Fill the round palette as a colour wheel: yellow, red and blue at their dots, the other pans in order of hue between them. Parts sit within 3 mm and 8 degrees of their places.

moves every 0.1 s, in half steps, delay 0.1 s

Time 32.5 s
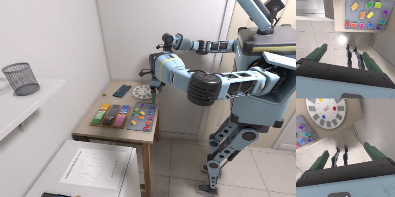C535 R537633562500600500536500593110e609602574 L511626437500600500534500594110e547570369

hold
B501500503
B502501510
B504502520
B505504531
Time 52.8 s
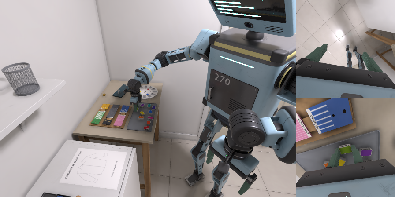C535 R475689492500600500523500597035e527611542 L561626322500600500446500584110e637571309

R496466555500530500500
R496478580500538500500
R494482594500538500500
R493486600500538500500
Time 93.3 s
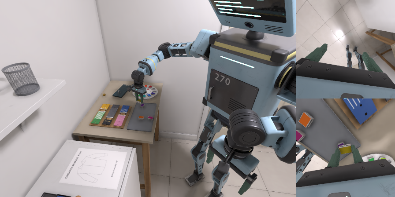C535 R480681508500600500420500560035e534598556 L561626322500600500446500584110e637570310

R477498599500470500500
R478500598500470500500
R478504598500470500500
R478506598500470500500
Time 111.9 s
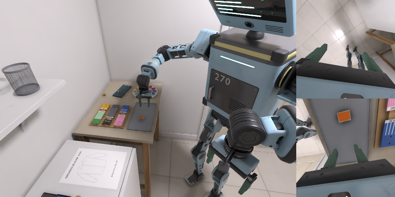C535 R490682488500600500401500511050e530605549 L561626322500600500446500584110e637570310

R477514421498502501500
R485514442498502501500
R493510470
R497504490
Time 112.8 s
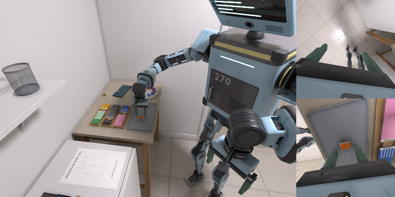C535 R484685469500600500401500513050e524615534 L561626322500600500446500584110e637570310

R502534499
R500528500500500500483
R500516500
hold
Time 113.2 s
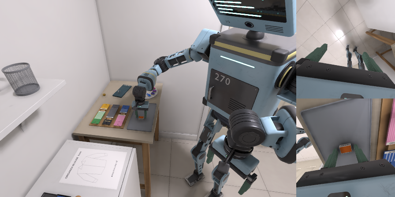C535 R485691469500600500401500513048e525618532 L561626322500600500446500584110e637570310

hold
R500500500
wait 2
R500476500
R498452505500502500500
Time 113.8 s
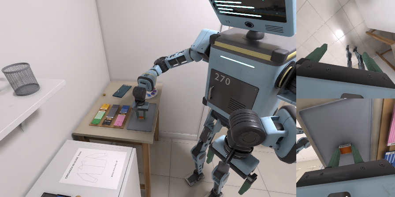C535 R485692469500600500401500513035e525618532 L561626322500600500446500584110e637570310

R497456529500512500500
R499476560500522500500
R497484586500524500500
R496484600500524500500
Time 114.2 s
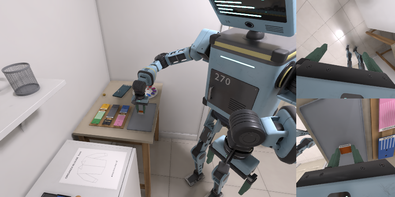C535 R484684478500600500403500524035e526613539 L561626322500600500446500584110e637570310

R497488607500526500500
R497492607499526498500
R495492608501526497500
R495494608502526499500
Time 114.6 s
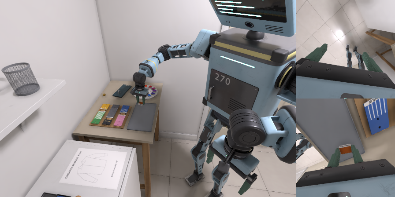C535 R483681501500600500409500542035e532602553 L561626322500600500446500584110e637570310

R495496608500526500500
R495496608500526500500
R495498608500526500500
R497500607500526500500
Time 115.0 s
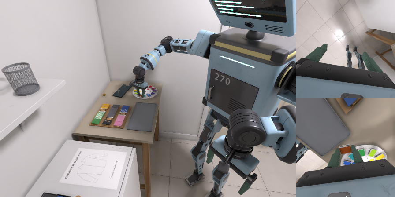C535 R482680525500600500419500559035e538590561 L561626322500600500446500584110e637570310

R497502607500524500500
R497502607502524499500
R495504608502526499500
R495506608500526500500
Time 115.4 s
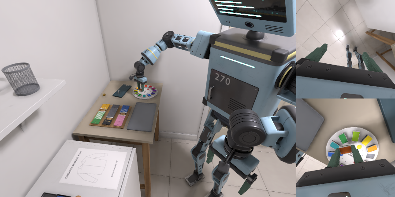C535 R482680548500600500432500573035e542581565 L561626322500600500446500584110e637570310

R497508607500526500500
R497510602500526500500
R496512584500524500500
R499514564500524500500
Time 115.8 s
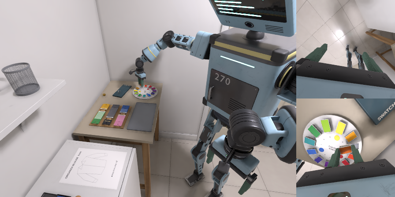C535 R481682571500600500448500585035e542581565 L561626322500600500446500584110e637570310

R499520535
R500524512502504499500
R500516500
hold
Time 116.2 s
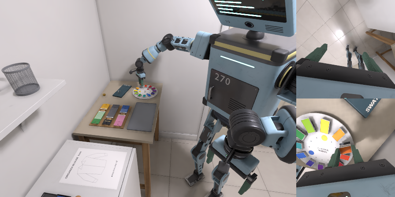C535 R481686577501600500455501590035e541586564 L561626322500600500446500584110e637570310

R500500500501500502500
hold
hold
R499508498
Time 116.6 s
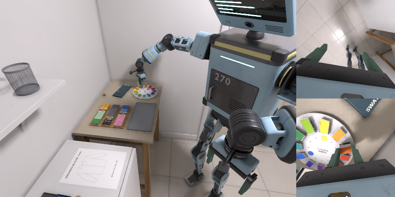C535 R481687577500600500455500590035e541586564 L561626322500600500446500584110e637570310

R499516498
R499520498
R500518500500500500511
R500512500
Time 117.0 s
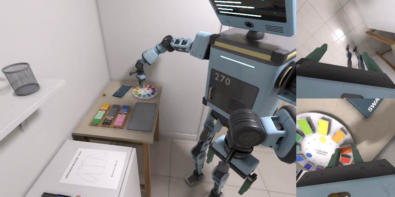C535 R481690577500600500455500590035e541589564 L561626322500600500446500584110e637570310

hold
R500502500
hold
hold
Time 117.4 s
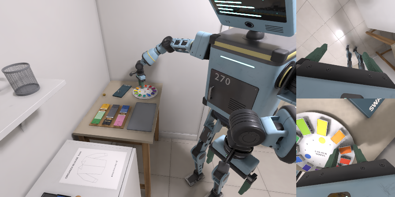C535 R481691577500600500455500589046e541590563 L561626322500600500446500584110e637570310

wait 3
R500476500
R504452498500500500529
R521442493
R548446483
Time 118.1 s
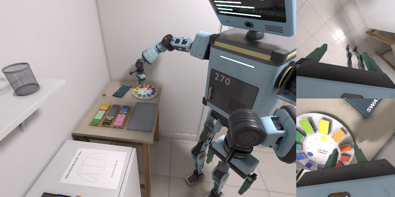C535 R481686577500600500455500590056e542585565 L561626322500600500446500584110e637570310

R569442476e536400517
R584438470e545394512
R589440467e545398503
R589444467e542402493
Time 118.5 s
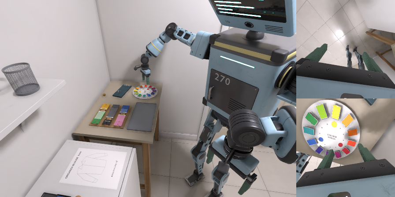C535 R494674572500600501455499590075e549564568 L561626322500600500446500584110e637570310

R587450466
R583454468
R572468474
R553480480
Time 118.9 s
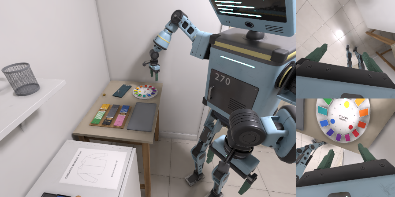C535 R513662565500600501456499590075e558545565 L561626322500600500446500584110e637570310

R526492490
R507498496
hold
hold
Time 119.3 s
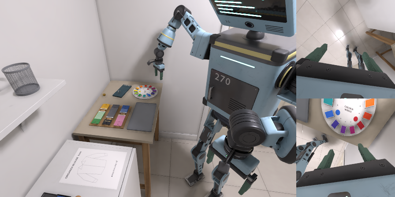C535 R520660562500600500456500590075e561539563 L561626322500600500446500584110e637570310

hold
hold
hold
hold
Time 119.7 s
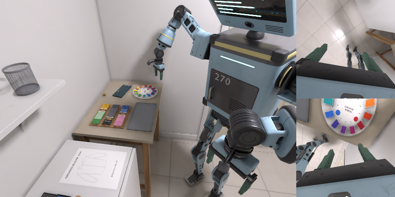C535 R520660562500600500455500590075e561539563 L561626322500600500446500584110e637570310

hold
hold
hold
hold
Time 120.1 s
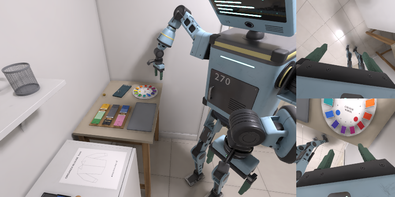C535 R520660562500600500455500590075e561539563 L561626322500600500446500584110e637570310

done
